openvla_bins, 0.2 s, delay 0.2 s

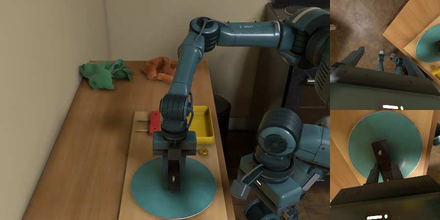R 24 165 972, 0 82 57, 100 0 0, 32. L 185 206 685, 1 82 57, -44 -51 74, 110. Base. Camera 752, -1 -82 -57

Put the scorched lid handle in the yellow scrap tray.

128 119 122 128 128 128 58 128 128 128 128 128 128 255 128 128 128
